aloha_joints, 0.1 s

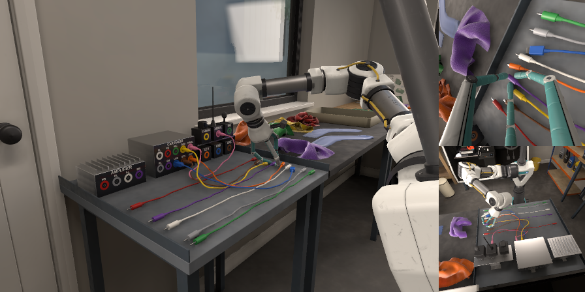R joints 151 45 -127 92 -92 105 127, 631 -392 13, -1 -58 -81, 2 81 -58, 18, tips 0 -17 200, 14 5 198, -14 4 199. Torso joints 102. Base. Camera 87 522 357, 64 -72 -26, -75 -66 0
[2.642, 0.778, -2.219, 1.613, -1.603, 1.826, 2.211, 0.10, 0.000, -0.017, 0.200, 0.014, 0.005, 0.198, -0.014, 0.004, 0.199, 0.102, 0.000, 0.000, 0.000]

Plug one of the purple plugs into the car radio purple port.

[2.637, 0.778, -2.221, 1.613, -1.604, 1.822, 2.210, 0.07, 0.000, -0.011, 0.199, 0.011, 0.007, 0.199, -0.009, 0.006, 0.200, 0.101, 0.000, 0.000, 0.000]
